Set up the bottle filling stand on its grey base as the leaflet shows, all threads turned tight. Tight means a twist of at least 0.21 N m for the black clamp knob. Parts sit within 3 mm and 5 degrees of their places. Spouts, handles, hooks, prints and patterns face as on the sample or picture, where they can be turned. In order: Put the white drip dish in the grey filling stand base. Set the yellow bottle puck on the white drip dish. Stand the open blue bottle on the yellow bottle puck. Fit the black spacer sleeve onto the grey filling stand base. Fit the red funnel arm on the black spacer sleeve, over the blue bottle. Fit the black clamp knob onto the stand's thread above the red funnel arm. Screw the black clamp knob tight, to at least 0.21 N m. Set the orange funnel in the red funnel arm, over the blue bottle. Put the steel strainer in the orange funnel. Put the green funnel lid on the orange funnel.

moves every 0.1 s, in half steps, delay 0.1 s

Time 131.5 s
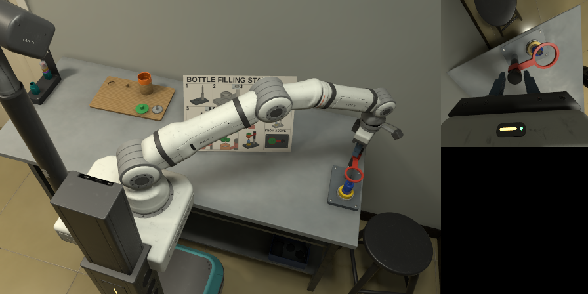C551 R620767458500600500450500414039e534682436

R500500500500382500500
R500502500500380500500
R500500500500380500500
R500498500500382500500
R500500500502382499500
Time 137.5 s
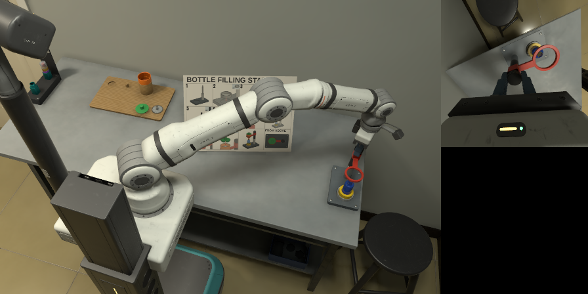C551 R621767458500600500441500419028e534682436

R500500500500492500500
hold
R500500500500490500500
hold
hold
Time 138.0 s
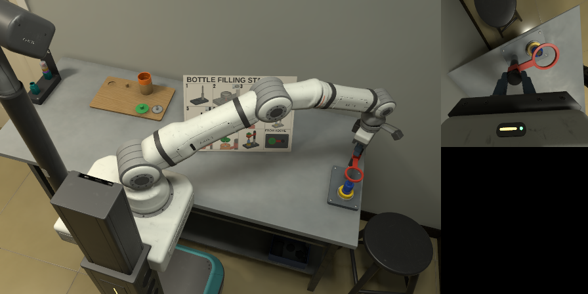C551 R621767458500600500440500420028e534682436

R500500500500510500500
R500500500500520500500
R500500500500518500500
hold
hold
R500500500500502500512
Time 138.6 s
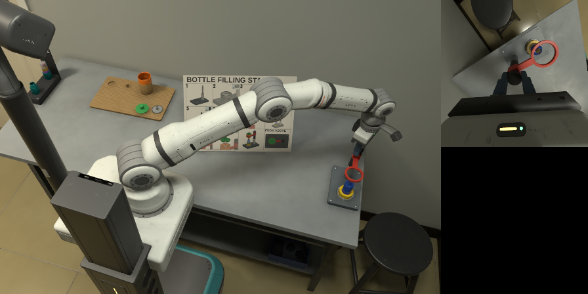C551 R621767458500600499433500425028e534682436

hold
hold
hold
R500496500
R500478500500498500500
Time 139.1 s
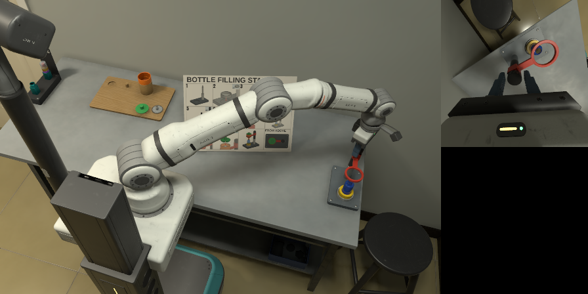C551 R621767458500600499433500426040e534682436

R498458501500496500531
R489444502500492500500
R477446506500488500500
R451460514500484500500
R421476522500480500500
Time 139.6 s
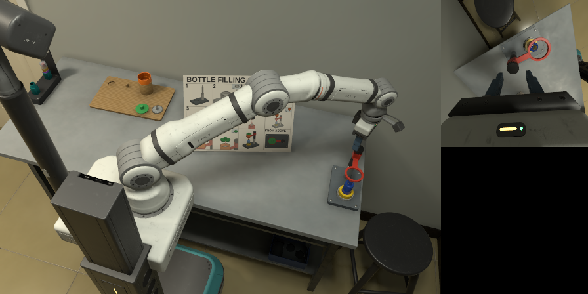C551 R618756459501600499438500422054e531676436

R387484533500474500500
R363482539500470500500
R349482541501468502500
R343482543501466502500
R343484543499466503500
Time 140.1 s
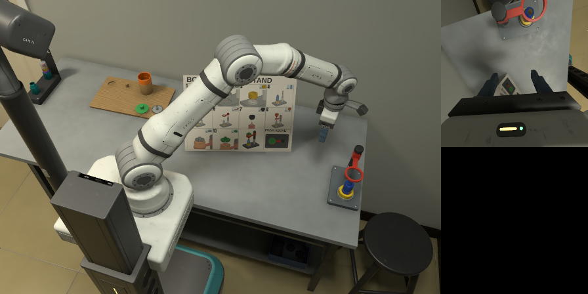C551 R586752468501600500459500409071e512652438

R342482544498466501500
R342482544498464501500
R342482544501464502500
R342484544501466502500
R343484546499466503500
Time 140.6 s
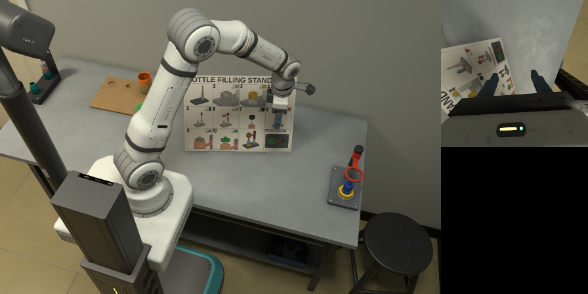C551 R546748479501600500489500401071e486634438

R343486546499464503500
R343488546501464502500
R343490546501464502500
R341492547499464503500
R342496548499462503500
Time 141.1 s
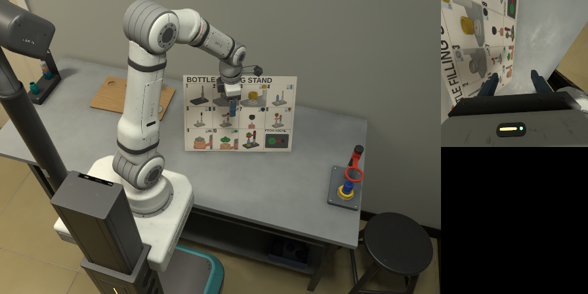C551 R506745490501600500520500402071e464626435

R342498548499462503500
R343502553501462502500
R346508561501462502500
R355516578499462503500
R365526593499462503500
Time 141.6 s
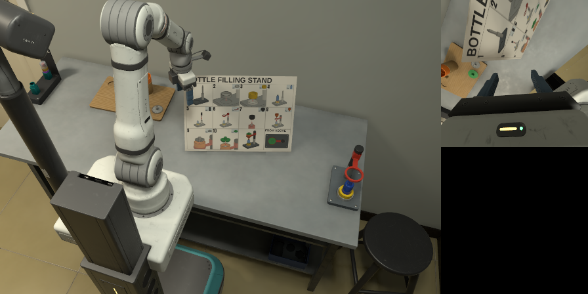C551 R467745503501600500551499414071e451624435

R382538611499462503500
R396548621501460502500
R412556631501460502500
R424562638501462502500
R432564642501462502500
